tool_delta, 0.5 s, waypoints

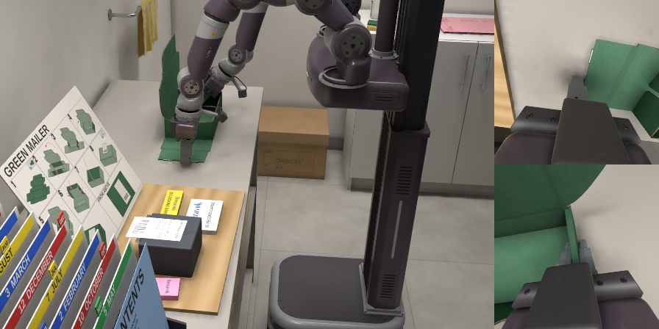R -142 859 1981, -62 78 10, 9 -5 99, 15. L -146 863 1608, -8 100 1, 7 0 100, 0. Base. Camera 881, 1 48 88, 100 -2 0

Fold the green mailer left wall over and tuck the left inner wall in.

R490500508498503500496 L510506509500500502500 B500500500
